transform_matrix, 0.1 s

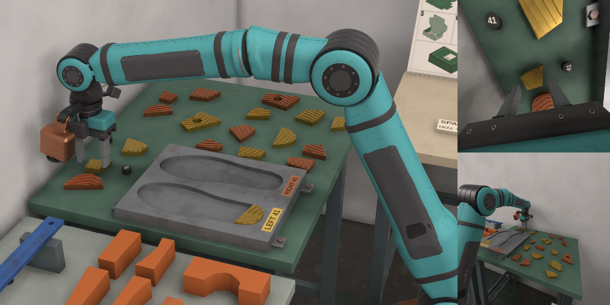R 857 163 32, 0 0 -100, -100 -8 0, 53. Camera -86 1304 930, 40 -76 -52, -89 -46 -1
matrix: 0.079 -0.997 -0.002 0.857 -0.997 -0.079 0.000 0.163 -0.001 0.002 -1.000 0.032; gripper: 0.053

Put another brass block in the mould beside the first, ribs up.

matrix: 0.079 -0.997 -0.002 0.857 -0.997 -0.079 0.000 0.162 -0.001 0.002 -1.000 0.022
